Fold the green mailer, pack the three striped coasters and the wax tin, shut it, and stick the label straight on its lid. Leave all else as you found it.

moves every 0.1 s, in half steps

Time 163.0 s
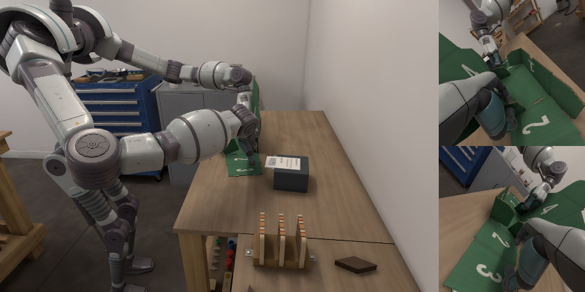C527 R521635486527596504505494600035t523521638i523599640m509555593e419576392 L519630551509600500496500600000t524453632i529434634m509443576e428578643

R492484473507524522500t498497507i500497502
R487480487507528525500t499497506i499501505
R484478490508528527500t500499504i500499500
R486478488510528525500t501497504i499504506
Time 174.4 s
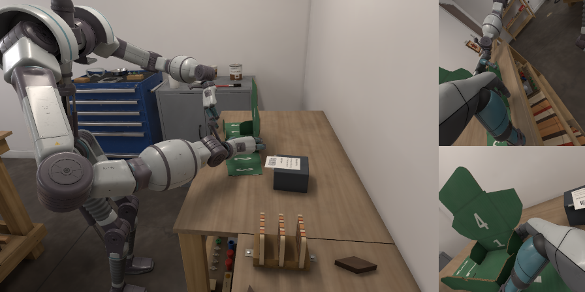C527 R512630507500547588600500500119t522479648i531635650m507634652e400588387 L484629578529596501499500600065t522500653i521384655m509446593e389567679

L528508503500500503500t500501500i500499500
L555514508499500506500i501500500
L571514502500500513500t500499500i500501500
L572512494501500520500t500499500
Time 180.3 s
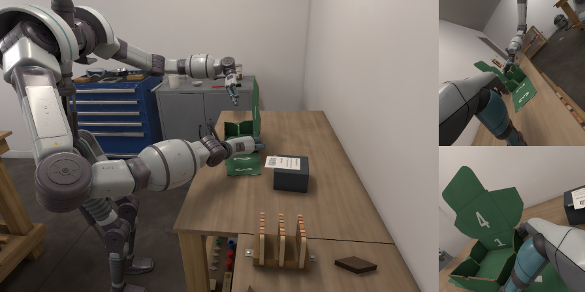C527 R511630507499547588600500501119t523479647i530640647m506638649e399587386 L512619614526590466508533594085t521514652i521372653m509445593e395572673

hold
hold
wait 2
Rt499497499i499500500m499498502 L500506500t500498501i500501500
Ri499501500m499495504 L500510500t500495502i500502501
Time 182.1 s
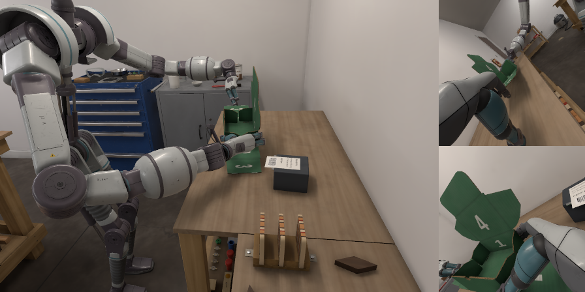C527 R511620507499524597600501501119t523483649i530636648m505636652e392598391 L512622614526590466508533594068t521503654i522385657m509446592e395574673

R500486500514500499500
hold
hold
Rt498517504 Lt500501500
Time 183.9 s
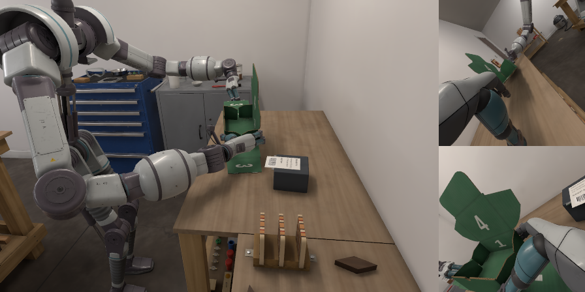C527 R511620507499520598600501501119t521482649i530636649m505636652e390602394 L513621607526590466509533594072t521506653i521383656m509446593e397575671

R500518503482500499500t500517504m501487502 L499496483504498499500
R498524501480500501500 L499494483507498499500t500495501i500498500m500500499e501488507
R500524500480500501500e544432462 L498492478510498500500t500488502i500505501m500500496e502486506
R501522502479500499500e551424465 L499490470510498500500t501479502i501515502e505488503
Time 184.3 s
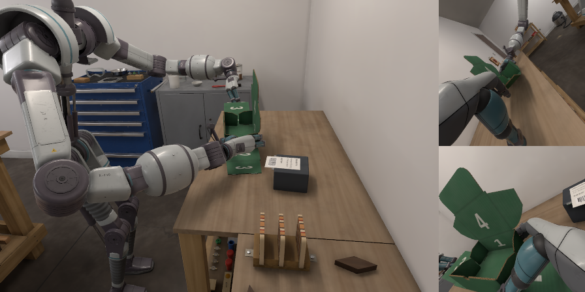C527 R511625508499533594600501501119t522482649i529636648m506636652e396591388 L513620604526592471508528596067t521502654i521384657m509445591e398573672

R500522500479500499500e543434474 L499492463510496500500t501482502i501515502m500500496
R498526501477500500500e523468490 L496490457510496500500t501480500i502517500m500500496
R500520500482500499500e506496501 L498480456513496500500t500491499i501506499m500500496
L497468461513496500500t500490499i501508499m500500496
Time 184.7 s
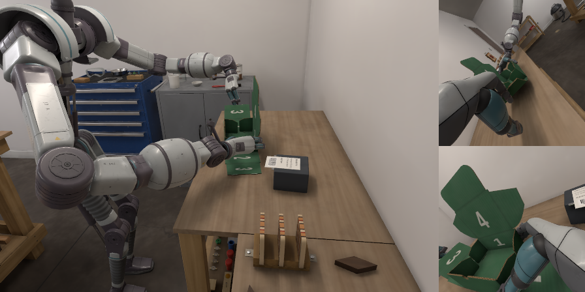C527 R511629508499545589600500501119t523481649i529637648m506636652e402584385 L512617596527594479506520598033t522479655i523406658m509445586e399571672

R500506497496500501500 L497462464513496500500t499501498i498495497m500500507
L498458466513496500500t499505498i497493496m500500507
L499470473510496500500t499510498i497486495m500500507
L500486487t500512499i498484496
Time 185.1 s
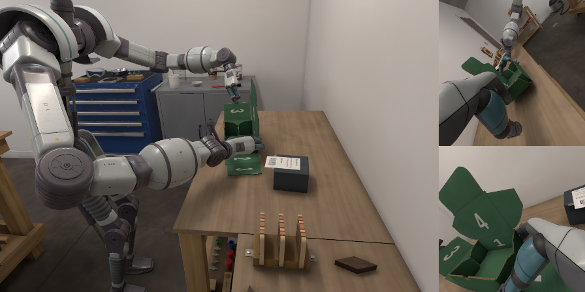C527 R511630507499547588600500501119t523481649i530636649m506635652e402584385 L512610589528595489503511599038t521482653i521401654m509446592e403567672

L500496497t500512500i499482498
Lt500512500i500483499m500500501
Lt500509500i501486500
Li501490500
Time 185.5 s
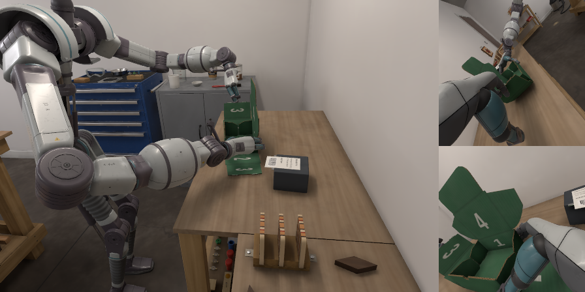C527 R511630507499547588600500501119t522481649i530636649m507635652e402584385 L512609589528595489502511599060t521495653i520383652m509446593e403567672

Li501495501
Li501500501
Li501503501
Rt499517503i500490504m499487502 Li501505501
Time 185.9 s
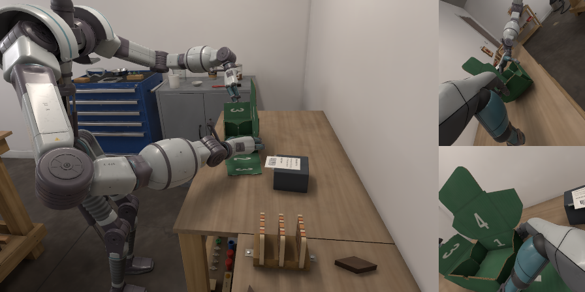C527 R511630507499547588600500501119t522481649i530636649m507635652e402584385 L512609589528595489502511599067t521499653i521377653m509446593e403567672

L500500497i500505501
Li500505501
L501498494503500500500t500497500i500505501
L501486479506500501500t500498500
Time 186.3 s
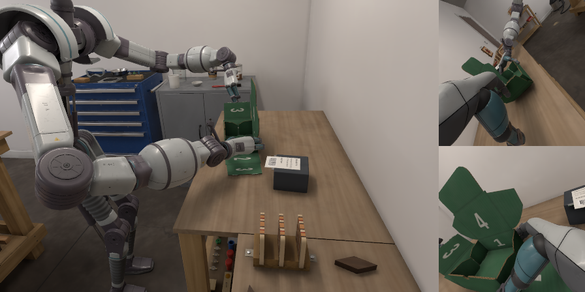C527 R511630507499547588600500501119t523483649i530637649m506636652e402584385 L512609588528595489502510599063t521498653i522385655m509446593e403567672

L499476457508498501500t500492501i500507501m500500498
L496472444510496500500t501484501i501515501m500501496
Rt498514503i500487504 L497476441510496500500t501482500i501517500
L497486441507498499500t501477498i502521498m500500496
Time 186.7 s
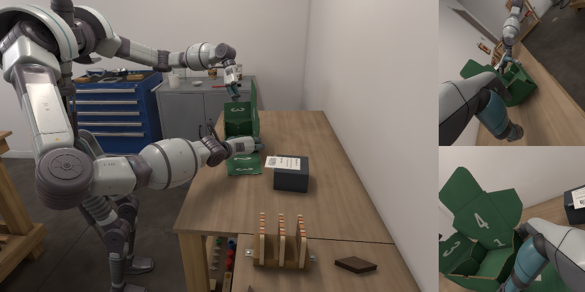C527 R511630507499547588600500501119t523483649i530637649m506636652e402584385 L511605580528596495501505600046t522487654i522397656m509446590e408566669

L497496438t499507499i499492499m500499503
L494502438503498500500i498484499e528504478
L495502440t499505500i497491500
L497508451487500500500t500499500i499498499
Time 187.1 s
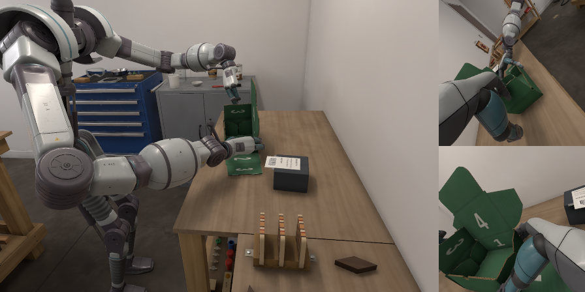C527 R511630507499547588600500501119t522482649i530636649m506636652e402584385 L510604566528596499499501600046t521487653i521397655m509445592e414567664

L497518461470500501500t500502500i499494499
L499532467461500503500t500505500i499486499
R500502510 L500538464460502501500t500498500i499487500
L504546463463502501500t500499500i499488500
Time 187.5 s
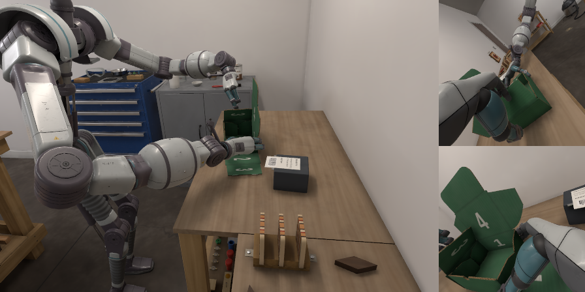C527 R511630507499547588600500501119t522482649i530636649m506636652e402584385 L509608559526593475500526597046t521487653i521397654m509445593e409576662

Rt500511503i500492503m499490502 L505536471466500502500t500497500i500499501
Rt500504501i500497501m499497501 L500538474473500501500t500497500i501502501
Rt499500500i499500500m500501500 L499538480483500501500t501492500i502511500m500500498
Rt499500499i500500499m500501499 L502530483t501484499i503518499m500501496
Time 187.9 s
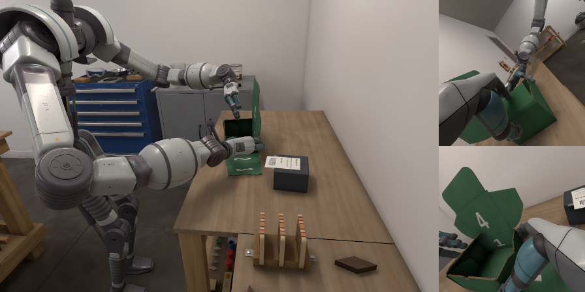C527 R511630507499547588600500501119t522481649i530638648m506637652e402584385 L510614552525587457499544590040t522483653i521398655m509445592e405587657

Rt499499499i500500499 L503522488504500499500t501482498i503519498
Rt500499499m500500499 L500516490510500497500t501476496i503525496m500500496
Rt500499499i500501500m500501499 L500514490514500499500t501480496i503521496m500500496e514482504
L500514490524498499500t500487498i501513498m500500496
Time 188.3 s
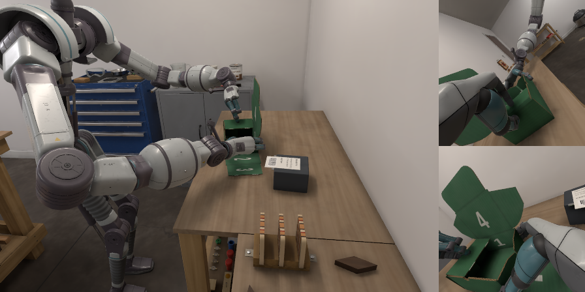C527 R511630507499547588600500501119t521479647i529640646m506638651e402584385 L510618550526589462500540592009t522463651i524421652m509446587e407586657

L501512489532498498500t501494499i500504500m500500496
L500512490524500499500t500499500i499499501m500500496
Ri501497501 L501510494
Lt500501501i499496501m500499497
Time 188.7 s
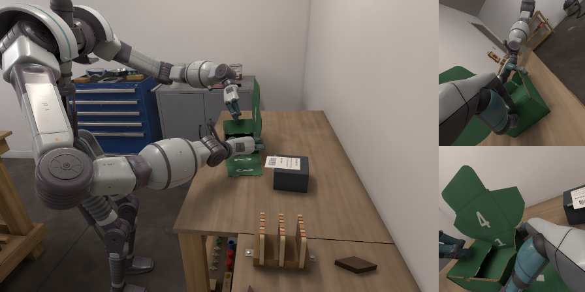C527 R511630507499547588600500501119t522479647i529642646m506639651e402584385 L510619549527593476500525597007t521462651i524423653m509446582e411581657

Ri500496501 Lt501502501i499495501
Rt499500500 L500506497503500500500
L495508491513500500500t500499500i500501500m500501501
Ri500497501 L490512485526500500500i501504499
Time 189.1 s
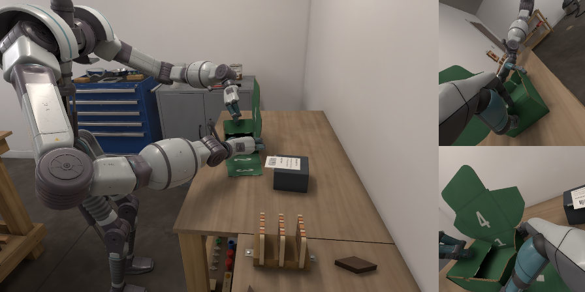C527 R511630507499547588600500501119t522478647i529640646m506639651e401584385 L510620549527594479500522598012t522464652i523419653m509445581e412581657

Rt499501501 L489516486533498499500t500499499i501503499
Ri501497502 L490520490534498501500
L492522493534500501500t502499499i500499500
Rt500503501 L496522495534502498500t501500499i499497500
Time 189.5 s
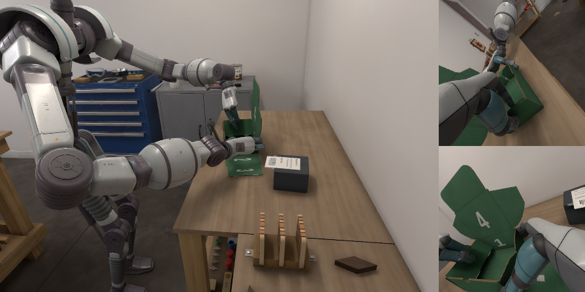C527 R511630507499547588600501501119t521477647i530640647m506639651e402584385 L508623548528596502499498600012t520466652i524421653m509446582e419577654

L497524500534502498500t501505500i498492501m500500504
Rt501503501i500497501 L497520502533502499500t501508501i498489502m500500507
Rt501503501 L498510501521502501500t501509502i498488502m500500508
L498504501508500501500t500505501i498490501m500500507
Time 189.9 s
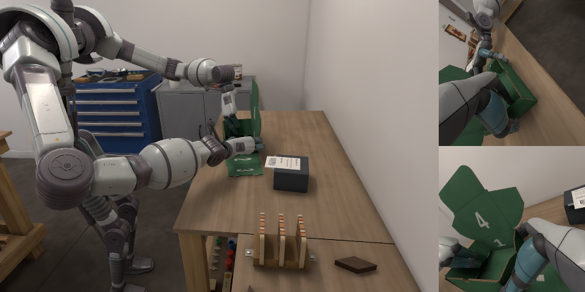C527 R511630507499547588600500501119t521478647i530639647m506639651e402584385 L507627549529593521501478597025t522473653i522409655m509446588e425575649

Rt500503501
Rt500504501i499498501 Lt500496500i500498500m500499503
Lt500494500
Lt500495500
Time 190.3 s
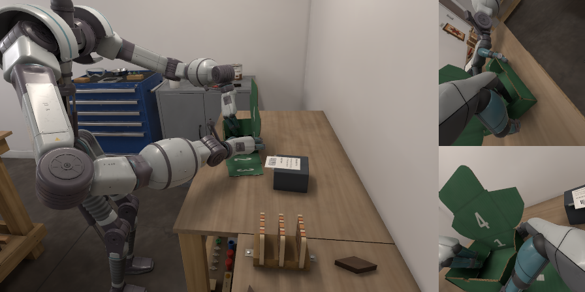C527 R511630508499547588600500501119t521480647i530639647m506639651e402584385 L507627549529593522500477597027t522472653i521404655m509446593e425575649

Lt500497500
Lt500498500
Lt499498500
Rt501501500
Lt500498500
Lt500498500
Ri500498500 Lt500498500
Lt500498500
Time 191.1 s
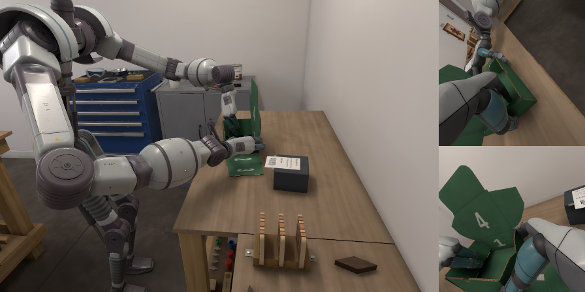C527 R511630507499547588600500501119t521480647i530639647m506639651e402584385 L507627549529593522500477597022t521467653i521404655m509445593e425575649

Lt500498500
Rt500500501 Lt500498500
Lt500498500
Lt500497499i501506499
Lt502484496i503520497m500500497
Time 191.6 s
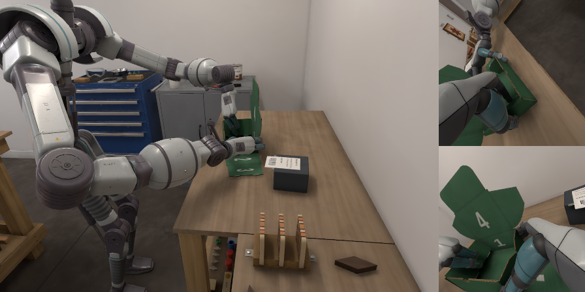C527 R511630507499547588600500501119t521478647i530639646m506639651e402584385 L507627549529593522500477597019t521465653i521404655m509445593e425575649

Ri499499501 Lt503472490i505532492m500501496
Lt504468488i505531492
Rt501503500 Lt503468487i504525492m500500496
Ri500498501 Lm500500496
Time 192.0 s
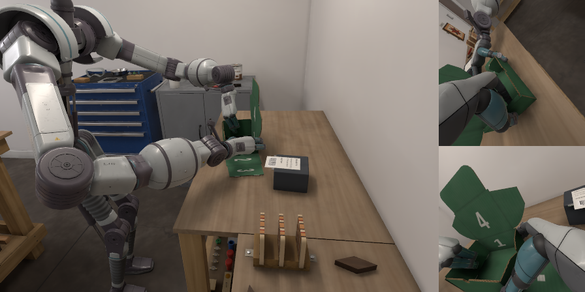C527 R511630507499547588600500501119t520478647i528640646m506639651e402584385 L507627549528593522500477597003t523457651i524419653m509446589e425575649

Rt502504501 Lt503470488m500500496
Ri501497502 Li504524492m500500496
Lm500500496
Ri502496502 Lt503478492i503519495m500500498
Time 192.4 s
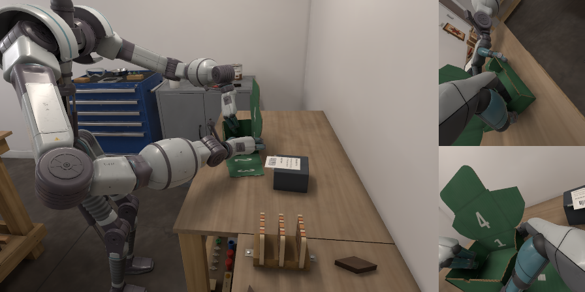C527 R511630507499547588600500501119t521479647i528641646m506639651e402584385 L507627549528593522500477597002t522455651i524419653m509446584e425575649

Rt502502501 Lt501493498i501507499m500500501
Lt500501500i500500499m500500503
Rt502502501i501495502 Li500499500
Lt500499499
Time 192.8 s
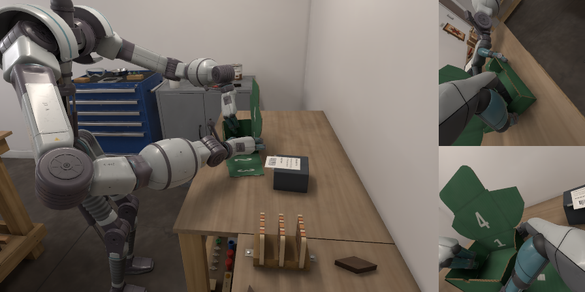C527 R511630507499547588600500501119t521479647i530640647m506639651e402584385 L507627549528593522500477597007t522459652i523417653m509446585e425575649

L502500499t500499499i500499500
L500502497503500500500
L495514494512498498500t499499499i499497500
Ri500496501 L491522489519496498500t499499500i499500501m500500507
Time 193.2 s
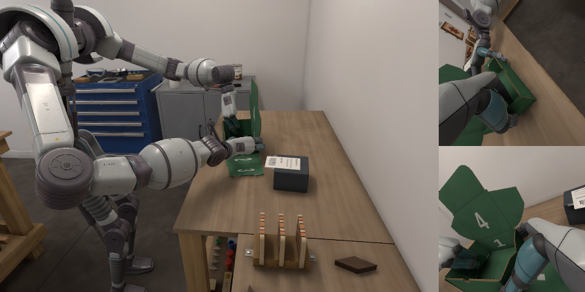C527 R511630507499547588600500501119t522479647i530639647m506639651e402584385 L507628549529593525500474597010t522461652i523416653m509446585e426575648

L492520493516496500500t501485496i501514497m500500504
L496510498507498499500t504471490i504527492m500499500
Lt505465487i505530490m500500496
Lt505466487m500500496
